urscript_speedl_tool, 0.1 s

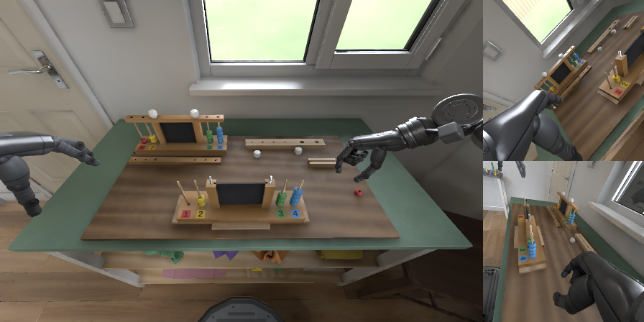R 292 362 299, -23 93 -28, -77 0 64, 19, tips 15 23 124, 15 71 125, 7 43 74, -10 40 65, -21 39 60. L -333 264 196, 0 100 0, -26 0 -97, 96, tips 15 12 123, 21 -106 124, 4 -106 125, -13 -107 122, -28 -104 102. Base. Head 0 37. Camera 487, 0 72 69, 100 0 0

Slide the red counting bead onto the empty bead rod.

speedl(in_tool([-0.169, -0.134, 0.058, 0.00, 0.00, 0.00]), a=5) # right
rq_move(207) # right
set_thumb([0.000, 0.000, 0.000]) # right
set_index([0.000, 0.000, 0.000]) # right
set_middle([0.000, 0.000, 0.000]) # right
set_ring([0.000, 0.000, 0.000]) # right
set_little([0.000, 0.000, 0.000]) # right
speedl(in_tool([0.000, 0.000, 0.000, 0.00, 0.00, 0.00]), a=5) # left
rq_move(0) # left
set_thumb([0.000, 0.000, 0.000]) # left
set_index([0.000, 0.000, 0.000]) # left
set_middle([0.000, 0.000, 0.000]) # left
set_ring([0.000, 0.000, 0.000]) # left
set_little([0.000, 0.000, 0.000]) # left
set_base([0.000, 0.000, 0.00])
set_head([0.00, 0.00])
